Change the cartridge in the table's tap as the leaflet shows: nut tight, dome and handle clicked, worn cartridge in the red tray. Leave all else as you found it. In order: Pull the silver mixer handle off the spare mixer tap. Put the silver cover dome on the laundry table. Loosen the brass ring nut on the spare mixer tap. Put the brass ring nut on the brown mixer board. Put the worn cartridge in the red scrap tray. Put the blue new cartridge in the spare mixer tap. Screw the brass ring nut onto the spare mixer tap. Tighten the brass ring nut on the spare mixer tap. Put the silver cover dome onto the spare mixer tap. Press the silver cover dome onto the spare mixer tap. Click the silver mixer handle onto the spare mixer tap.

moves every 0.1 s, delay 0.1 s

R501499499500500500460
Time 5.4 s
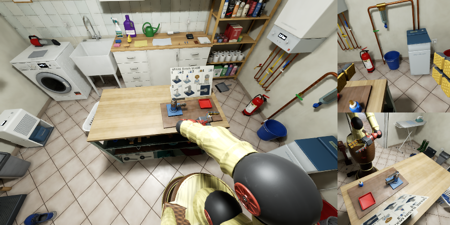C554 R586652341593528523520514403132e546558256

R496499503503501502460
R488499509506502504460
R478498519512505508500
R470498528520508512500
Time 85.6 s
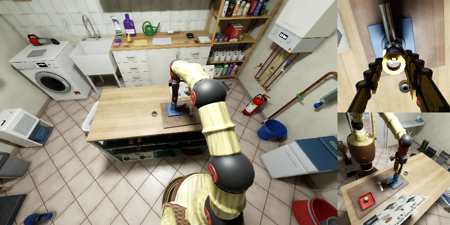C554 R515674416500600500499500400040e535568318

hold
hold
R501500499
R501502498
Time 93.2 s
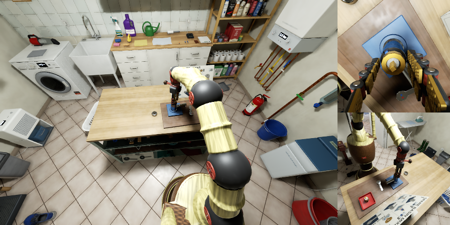C554 R515684416500600500524500597052e534571321

R501497499500447500500
R501498498500447500500
R501498498500448500500
R501498499500448500500
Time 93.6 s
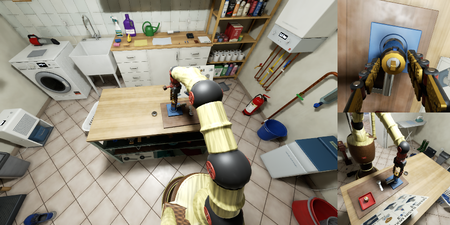C554 R515684416500600500448500586052e534571321

R500497499500448500500
R501498498500448500500
R501498498500448500500
R501498499500448500500
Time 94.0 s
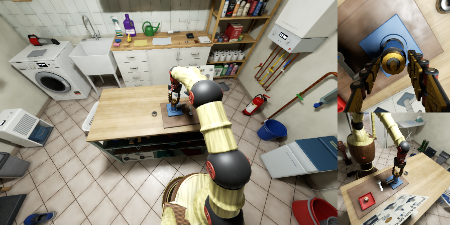C554 R515684416500600500403500524052e534571321

R501498499500447500500
R501498499500447500500
R501498498500448500500
R501497498500448500500
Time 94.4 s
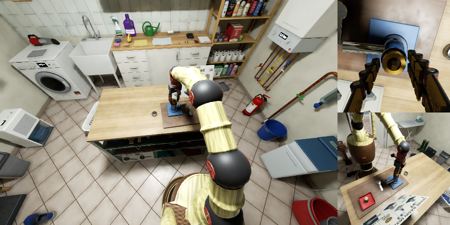C554 R515684416500600500414500448052e534571321

R501497499500448500500
R500498499500448500500
R500499498500448500500
R501498498501448500500
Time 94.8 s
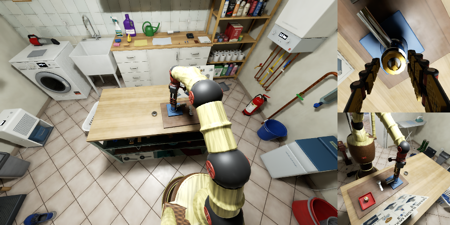C554 R514684416500600499476499403052e534571321

R501497499501447500500
R501497499500447500500
R501498499500448500500
R501499498500448500500
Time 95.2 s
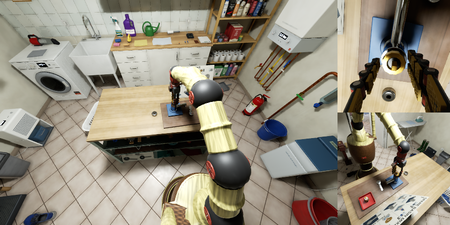C554 R514683416500600500552500414052e534571321

R501498498500448500500
R500497498500448500500
R501498499500461500500
R501499499500482500500
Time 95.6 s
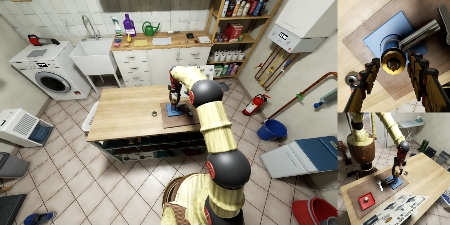C554 R514683416500600500598500478052e534571321

R501498499
hold
hold
hold
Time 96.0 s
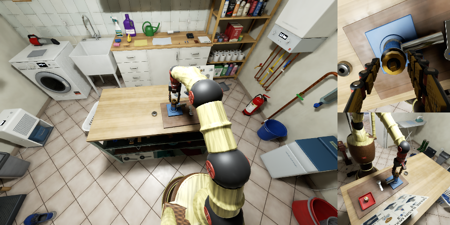C554 R514683416500600500598500482052e534571321

R501498498500500500460
R501498498500500500460
R501498499500500500460
hold
R501498498500500500460
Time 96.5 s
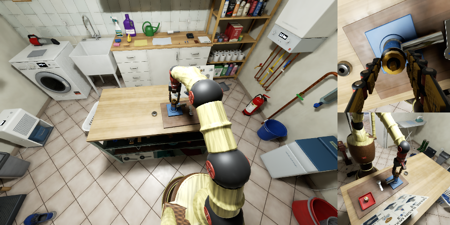C554 R515683416500600500598500482041e534571321

R501498498500500500460
hold
hold
R501498498500505500500
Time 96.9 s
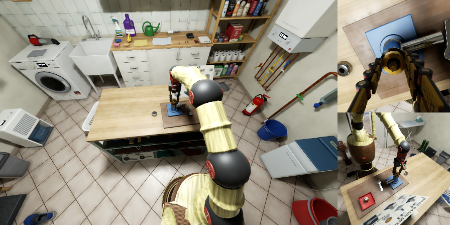C554 R515683416500600500598500482040e534571321

R501499498500524500500
R501499498500543500500
R501499498500551500500
R500499498500552500500
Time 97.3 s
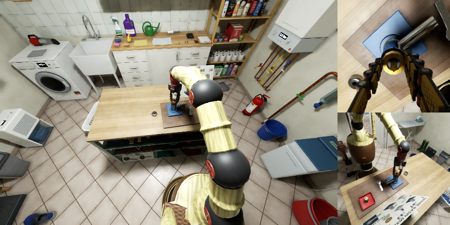C554 R515683416500600500575500434040e534571321

R500499498501553500500
R500499498501553500500
R500499499500552500500
R500499499500552501500
